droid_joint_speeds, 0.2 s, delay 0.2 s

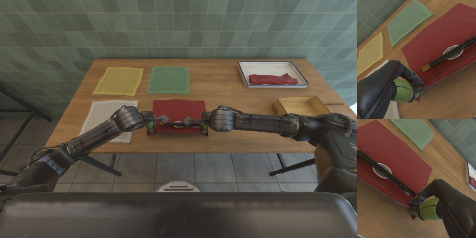R joints 59 43 -87 127 32 -87 85, 381 -121 43, -13 -1 -99, 99 -1 -13, 0, tips 16 38 126, 25 48 125, 8 50 126, -10 43 56, -22 42 51. L joints 31 38 -53 127 24 -93 63, 385 125 42, -14 -4 -99, -99 1 14, 0, tips 16 -39 125, 25 -50 125, 7 -50 126, -10 -43 56, -22 -42 51. Torso joints 450. Base. Head 0 57. Camera 92 0 585, 54 0 -84, 0 -100 0

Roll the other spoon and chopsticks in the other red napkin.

[0.10, -0.06, 0.10, -0.23, 0.36, 0.03, -0.20, 0.99, 0.000, 0.000, 0.000, 0.000, 0.000, 0.000, 0.000, 0.000, 0.000, 0.000, 0.000, 0.000, 0.000, 0.000, 0.000, 0.14, -0.08, 0.09, -0.23, 0.28, -0.07, -0.12, 1.00, 0.000, 0.000, 0.000, 0.000, 0.000, 0.000, 0.000, 0.000, 0.000, 0.000, 0.000, 0.000, 0.000, 0.000, 0.000, 0.000, 0.000, 0.000, 0.00, 0.00, 0.00]
